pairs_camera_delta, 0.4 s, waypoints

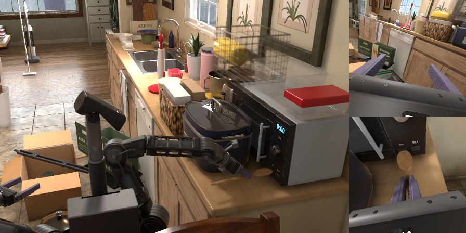R 301 239 1534, 70 46 55, 41 37 -83, 10. L -657 299 1653, 49 -28 82, 87 15 -47, 110. Camera 1804, 0 -92 -40

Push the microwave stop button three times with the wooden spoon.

R: position x=+5 y=-1 z=+1 rotation rx=+0.1 ry=+0.1 rz=-0.1 grip=-10 | L: position x=-1 y=+0 z=+0
